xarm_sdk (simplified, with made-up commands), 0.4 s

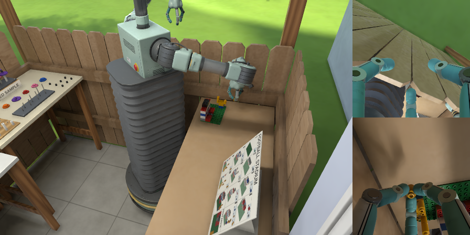R 496 -234 96, 1 0 -100, -100 7 -1, 10, tips 0 -12 146, 10 6 146, -13 7 146. L 381 270 477, -1 0 -100, 99 17 -1, 60, tips 0 38 146, 33 -19 147, -33 -19 147. Base. Camera -464 -1149 1014, 38 67 -64, 85 -52 -5
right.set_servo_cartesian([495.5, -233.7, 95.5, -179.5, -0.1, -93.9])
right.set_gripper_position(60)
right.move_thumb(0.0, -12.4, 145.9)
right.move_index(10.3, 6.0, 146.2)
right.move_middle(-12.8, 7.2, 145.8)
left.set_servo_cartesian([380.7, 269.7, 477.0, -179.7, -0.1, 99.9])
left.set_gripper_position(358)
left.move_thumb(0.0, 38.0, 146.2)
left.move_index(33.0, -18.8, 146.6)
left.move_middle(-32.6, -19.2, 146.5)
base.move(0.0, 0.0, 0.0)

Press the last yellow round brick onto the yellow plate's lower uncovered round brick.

right.set_servo_cartesian([451.2, -192.6, 104.9, -179.8, 0.3, -82.6])
right.set_gripper_position(0)
right.move_thumb(0.0, -0.6, 139.7)
right.move_index(-5.5, -3.1, 136.3)
right.move_middle(3.3, -1.4, 136.5)
left.set_servo_cartesian([380.9, 270.2, 476.8, -179.8, -0.1, 99.9])
left.move_thumb(0.0, 37.4, 146.3)
left.move_index(32.6, -18.9, 146.0)
left.move_middle(-32.6, -19.2, 146.4)
